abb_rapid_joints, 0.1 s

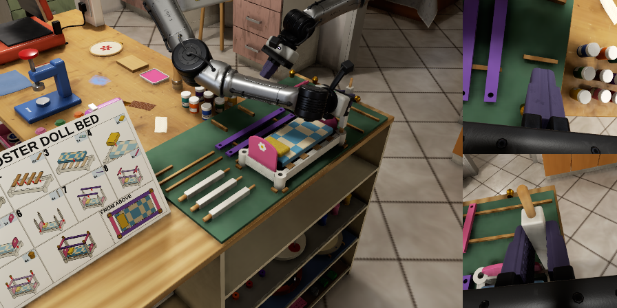R joints 61 13 -61 51 124 -66 -83, 638 23 173, -13 93 -34, 99 14 0, 16. L joints 79 29 -103 119 78 -42 11, 374 -36 151, -9 -60 -79, -97 -12 21, 0. Torso joints 412. Base. Camera 1293 -849 817, -63 46 -63, 59 81 1
T_ROB_R: MoveAbsJ [60.9,12.5,-61.0,51.4,123.7,-66.5,-83.3], vmax, fine, tool0;
T_ROB_R: g_MoveTo 15.8;
T_ROB_L: MoveAbsJ [79.1,28.7,-102.7,118.8,78.1,-41.9,11.0], vmax, fine, tool0;
T_ROB_L: g_MoveTo 0.0;
Set_torso [411.6];
Set_base [0.0,0.0,0.0];

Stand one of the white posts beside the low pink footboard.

T_ROB_R: MoveAbsJ [60.4,12.0,-60.8,50.1,123.6,-66.7,-84.5], vmax, fine, tool0;
T_ROB_R: g_MoveTo 0.1;
T_ROB_L: g_MoveTo 0.1;
Set_base [0.0,-0.1,0.0];
